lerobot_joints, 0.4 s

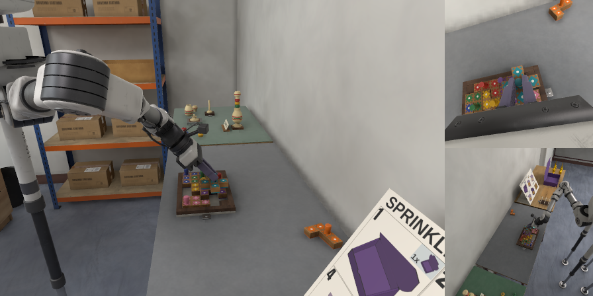R joints 60 106 -111 139 -140 65 101, 695 11 100, 65 -5 -76, -7 -100 0, 15. Torso joints 644. Base. Camera 593 -802 507, 15 92 -36, 99 -16 -1
{"j1.pos": 59.8, "j2.pos": 105.7, "j3.pos": -111.2, "j4.pos": 138.6, "j5.pos": -140.3, "j6.pos": 65.1, "j7.pos": 100.9, "grip.pos": 13, "t1.pos": 643.7, "forward.pos": 0.0, "left.pos": 0.0, "turn_left.pos": 0.0}

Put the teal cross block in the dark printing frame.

{"j1.pos": 58.4, "j2.pos": 102.7, "j3.pos": -115.5, "j4.pos": 137.7, "j5.pos": -145.4, "j6.pos": 66.0, "j7.pos": 102.9, "grip.pos": 0, "t1.pos": 643.7, "forward.pos": -0.2, "left.pos": 0.1, "turn_left.pos": 0.0}
